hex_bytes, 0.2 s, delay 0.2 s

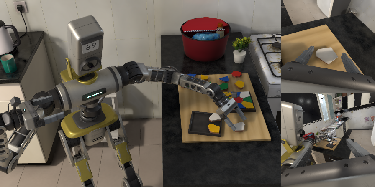R -366 817 1014, 86 9 51, 51 -3 -86, 110. L 409 1263 1361, 57 64 -51, -67 0 -75, 87. Base. Camera 2131, -4 61 79, 100 7 0

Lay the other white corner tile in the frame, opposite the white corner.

8008008008008008000007EA804813800800800367800800800
